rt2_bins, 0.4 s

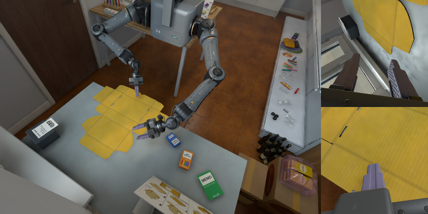R 460 -10 808, 53 41 -74, 62 -79 1, 0. L 746 195 891, 51 -74 -44, 26 61 -75, 50. Base. Camera 1094 488 1705, -55 -27 -79, -50 86 6

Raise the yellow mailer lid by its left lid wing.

0 129 128 110 128 128 130 255 128 128 128 128 128 128 118 128 128 128
